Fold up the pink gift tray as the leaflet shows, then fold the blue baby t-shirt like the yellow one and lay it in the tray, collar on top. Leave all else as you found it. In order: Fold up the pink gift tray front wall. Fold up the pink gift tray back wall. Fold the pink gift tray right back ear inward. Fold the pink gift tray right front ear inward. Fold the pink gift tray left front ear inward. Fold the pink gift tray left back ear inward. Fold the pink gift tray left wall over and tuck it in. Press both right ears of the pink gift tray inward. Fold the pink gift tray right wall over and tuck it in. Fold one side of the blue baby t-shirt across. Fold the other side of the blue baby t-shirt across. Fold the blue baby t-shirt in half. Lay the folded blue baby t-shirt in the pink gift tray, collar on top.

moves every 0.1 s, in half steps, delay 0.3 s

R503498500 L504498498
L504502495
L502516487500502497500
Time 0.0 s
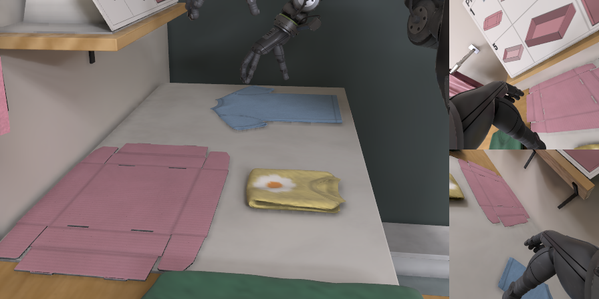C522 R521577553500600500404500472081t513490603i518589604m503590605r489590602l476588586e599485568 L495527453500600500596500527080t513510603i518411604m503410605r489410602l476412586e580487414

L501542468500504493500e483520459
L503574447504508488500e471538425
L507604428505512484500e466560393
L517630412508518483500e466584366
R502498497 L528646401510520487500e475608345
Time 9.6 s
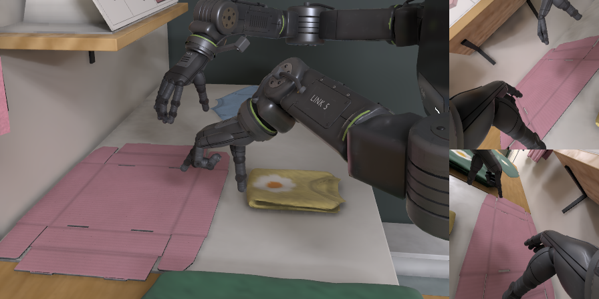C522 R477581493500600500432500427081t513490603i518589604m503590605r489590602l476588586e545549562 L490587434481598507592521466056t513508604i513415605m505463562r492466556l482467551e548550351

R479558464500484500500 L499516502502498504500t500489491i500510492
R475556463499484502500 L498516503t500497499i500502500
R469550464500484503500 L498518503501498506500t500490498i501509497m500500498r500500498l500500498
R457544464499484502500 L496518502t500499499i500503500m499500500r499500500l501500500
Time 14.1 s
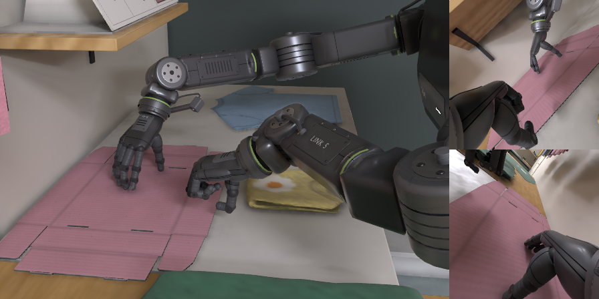C522 R457607478499600498453497412081t513491603i518589604m503590605r489590602l476588586e534561531 L487601436473596509591528471005t513485591i517471561m505463562r492466555l482467550e547558354

L503522530492488474500
L501524526492488474500
L500526520494488475500e465504539
Rt500502500 L499524514495492481500e473502532
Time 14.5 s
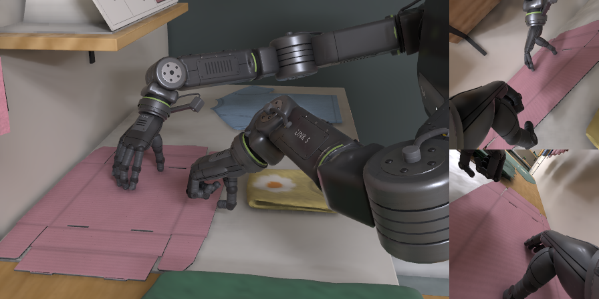C522 R457607478499600498453497412081t513492603i518589604m503590605r489590602l476588586e534561531 L487604441484599505595517475005t513485591i517471561m505463562r492466555l482467550e540560360

L500524510
L501522506
Rm499500500 L499516504
L499510502
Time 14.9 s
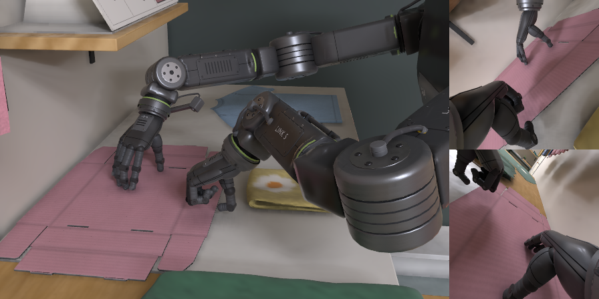C522 R457607478499600498453498412081t513492603i518589604m503590605r489590602l476588586e534560531 L488608443496600501598504480005t513485591i517471561m505463562r492466555l482467550e536561365

L500506500
Rm499500501
hold
hold
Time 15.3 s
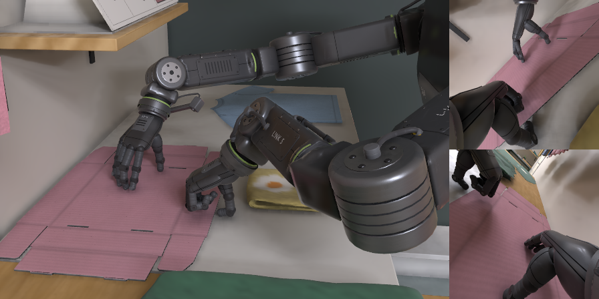C522 R457607478499600498453498412081t513492603i518589604m503590605r489590602l476588586e534560531 L487611444496600501598504480005t513485591i517471561m505463562r492466555l482467550e535562366

hold
hold
L500502500
Rm499500500
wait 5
Rm500499500 L497500500
hold
L494502501500498500500
L494502501
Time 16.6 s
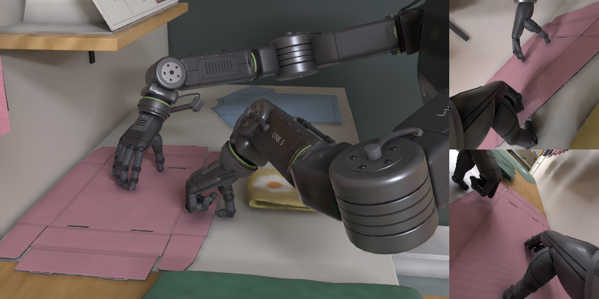C522 R457607478499600498453498412081t513492603i518589604m503590605r489590602l476588586e534560531 L487611444496600501598504480005t513485591i517471561m505463562r492466555l482467550e535562366

Rm499499501 L493500502
L493500502
L493500502
hold
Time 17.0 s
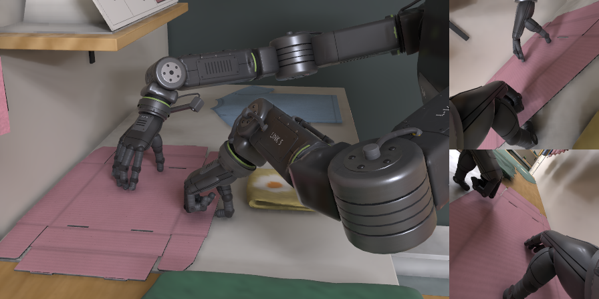C522 R457607478499600498452498412081t513492603i518589604m503590605r489590602l476588586e534560531 L486611444497600501598504481005t513485590i517471561m505463562r492466555l482467550e535562366

L496500502
hold
hold
Rt500502501m500499501
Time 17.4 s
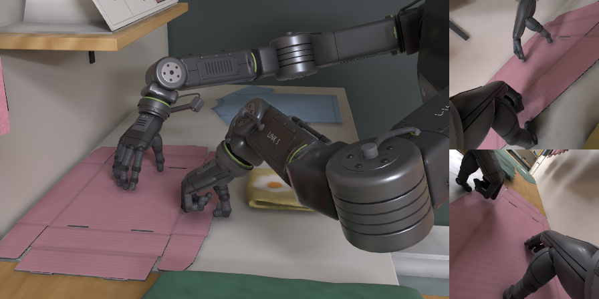C522 R457607478499600498453497412081t513492603i518589604m503590605r489590602l476588586e534561531 L485611444497600501598504481005t513485591i517471561m505463562r492466555l482467550e535562367

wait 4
Rt501501500
Rm500499500
hold
L499498502
L499496502
L499494502
L499492502
L500490500
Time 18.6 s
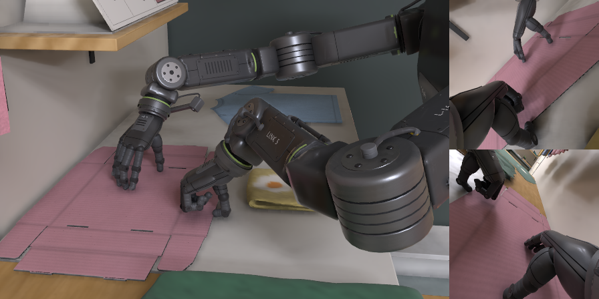C522 R457607478499600498452498412081t513493603i518589604m503590605r489590602l476588586e534560531 L485611444497600501598504481006t513486591i517471561m505463562r492466555l482467550e535562367

L500486500
L499486502
L499486502
L499486502
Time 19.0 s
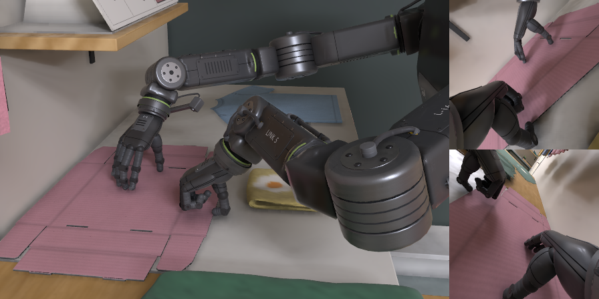C522 R457607478499600498452498412081t513493603i518589604m503590605r489590602l476588586e534560531 L485609444496600501598504481006t513485591i517471561m505463562r492466555l482467550e535562367

L497484500
Rm501499501 L496484502
Rt500502501 L496486502
L496488502
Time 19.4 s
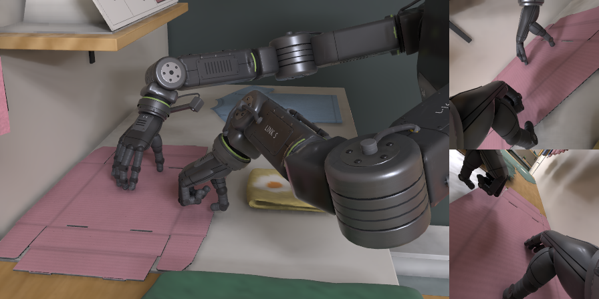C522 R457607478499600498452498412081t513493603i518589604m503590605r489590602l476588586e534560531 L484607444496600501598504481005t513485591i517471561m505463562r492466555l482467550e534561367

Rt500501500 L496490502
L499494502
Rm500498500
Rt499501500
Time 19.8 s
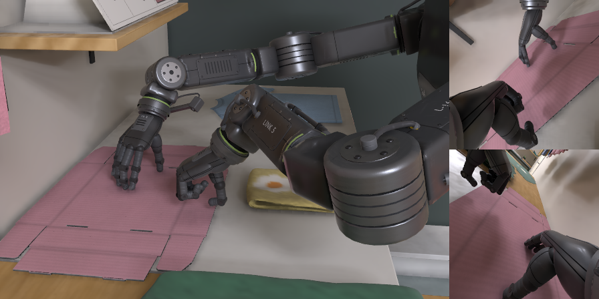C522 R457607478499600498452498412081t513493604i518589604m504590606r489590602l476588586e534560531 L483605444496600501598504481005t513485591i517471561m505463562r492466555l482467550e534560367

hold
hold
hold
hold
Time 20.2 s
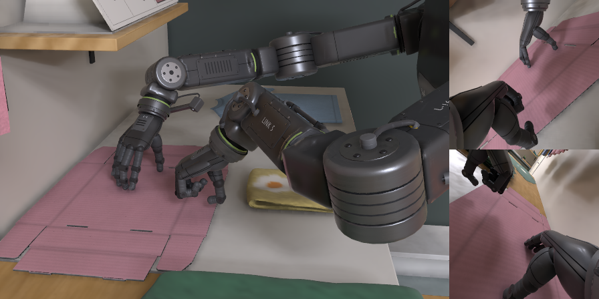C522 R457607478499600498452497412081t513493603i518589604m503590605r489590602l476588586e534560531 L483605444496600501598504481005t513485591i517471561m505463562r492466555l482467550e534560367

hold
hold
hold
hold
hold
hold
Rm501498501
hold
hold
hold
hold
hold
hold
hold
hold
hold
hold
hold
hold
hold
hold
Rm500498501
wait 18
Rm501498500
hold
hold
hold
Lt501500501
Lt505507508
hold
Lt504507507
Lt501507505
Rm500498501 Lt500508504
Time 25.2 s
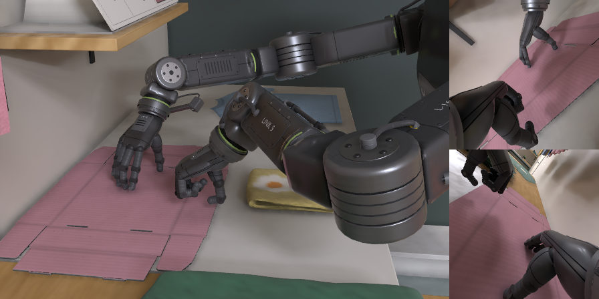C522 R457607478499600498452498412081t513492603i518589604m503590605r489590602l476588586e534560531 L483605444496600501598504481010t517490597i517471561m505463562r492466555l482467550e534560367

Lt500508504
Lt500507502
Lt499506501
Rt499501500 Lt499506500
Lt499506500
Lt499506500
Rm501497501 Lt500504499
hold
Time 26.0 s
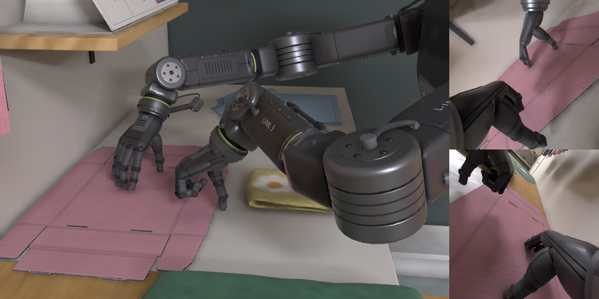C522 R457607478499600498452498412081t513493603i518589604m503590605r489590602l476588586e534560531 L483605444496600501598504481027t517507604i517471561m505463562r492466555l482467550e534560367

hold
Lt500501500
hold
hold
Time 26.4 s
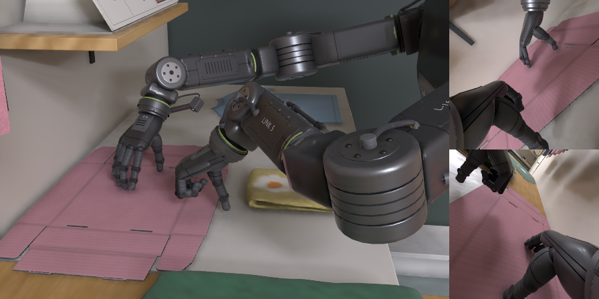C522 R457607478499600498452497412081t513492603i518589604m503590605r489590602l476588586e534560531 L483605444496600501598504481031t517511603i517471561m505463562r492466555l482467550e534560367

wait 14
Rm500497501
hold
hold
R503506502 L494504501499500494500
L489508502497500490500
L485512503497500488500
L485514503498500486500
Rt500501500 L488514503498500489500
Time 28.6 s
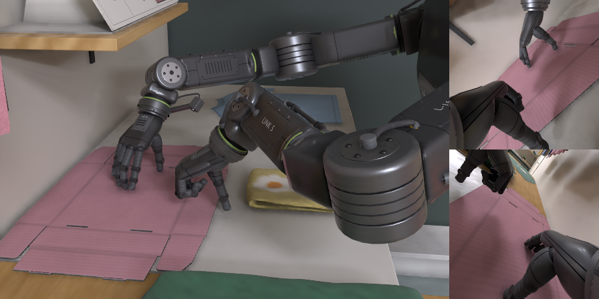C522 R457607478499600498452497412081t513492603i518589604m503590605r489590602l476588586e534560531 L483605444499600500598501481031t517511603i517471561m505463562r492466555l482467550e533560368

L490514503499500492500
L493512500
L494508501
L494504501498500499500
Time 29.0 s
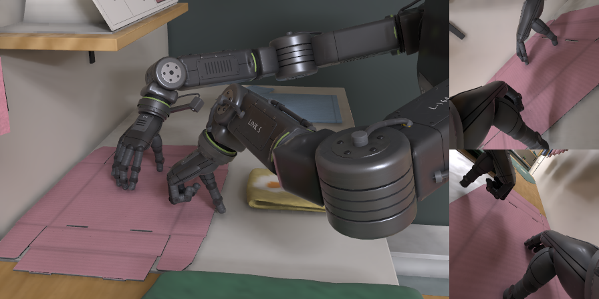C522 R457607478499600498452497412081t513492603i518589604m503590605r489590602l476588586e534560531 L480608444506600499598494481031t517511603i517471561m505463562r492466555l482467550e531560370

L496502502
L496500502
L496500502t499499500
L494498501
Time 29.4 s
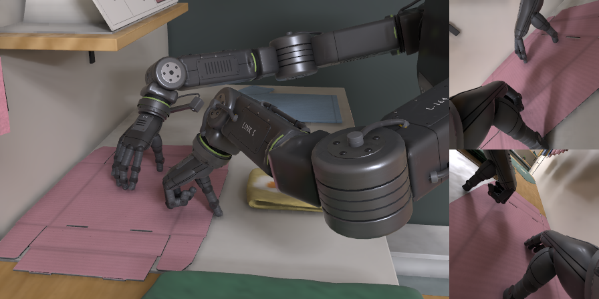C522 R457607478499600498452497412081t513492603i518589604m503590605r489590602l476588586e534560531 L479609444507600499598493481032t517511603i517471561m505463562r492466555l482467550e531560371

L496498502t499498500
Rt499501500 L499496502502500507500t501498500
L502494501503500512500t504495501e504494491
L503492500504500518500t505489503
